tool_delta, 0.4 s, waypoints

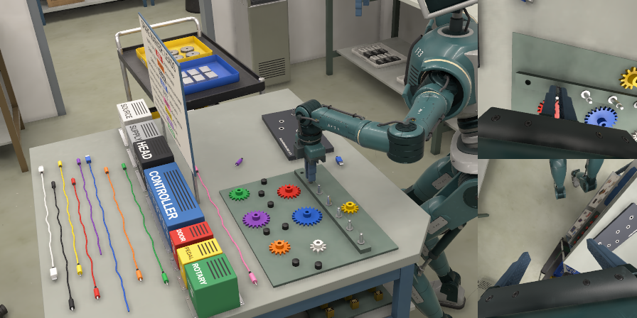R 381 635 1999, 0 100 0, -39 0 -92, 110. L 133 939 1416, 0 100 1, 31 1 -95, 9. Base. Camera 986, -4 52 85, 100 8 0

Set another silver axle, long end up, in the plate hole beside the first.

R500500500 L506468452500500501491 B500500500
